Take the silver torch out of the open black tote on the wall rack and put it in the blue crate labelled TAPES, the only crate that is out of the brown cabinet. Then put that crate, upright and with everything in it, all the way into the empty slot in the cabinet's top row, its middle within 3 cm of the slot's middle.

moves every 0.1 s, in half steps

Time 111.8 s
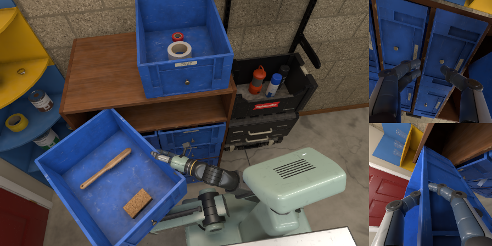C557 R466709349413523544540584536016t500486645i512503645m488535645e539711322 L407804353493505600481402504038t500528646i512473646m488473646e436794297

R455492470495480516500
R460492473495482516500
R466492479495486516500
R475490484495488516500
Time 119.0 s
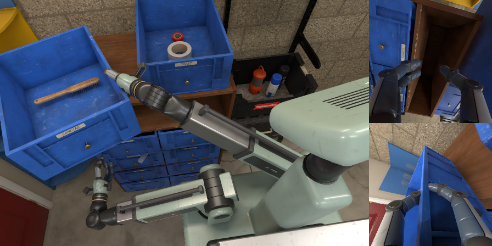C557 R433645399429523567547586520017t500486644i512503645m488536646e498642352 L407735353493505600481402504038t500528646i512473646m488473646e436726297

R469512589497536516500
R486512565497534516500
R501510538499530516500
R512506519499526516500
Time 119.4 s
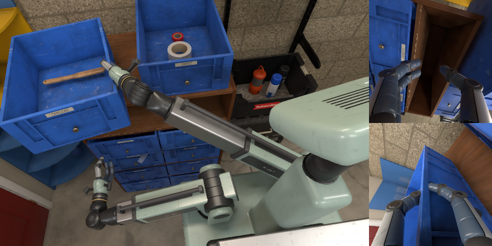C557 R429649411443525578551586510017t500486644i512503645m488536646e486644357 L407735354493505600481402504038t500528646i512473646m488473646e436726297

R516502505499522516500
R518500498499520516500
R518500498501516516500
R516500499501512516500
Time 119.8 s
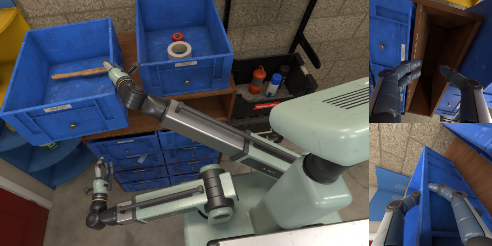C557 R431650412452526584552585503017t500486644i512503645m488536646e483645355 L407735353493505600481402504038t500528646i512473646m488473646e436726297

R512502501501508516500
R506506503503504516500
R504510504503502512500
R504510504499502510500
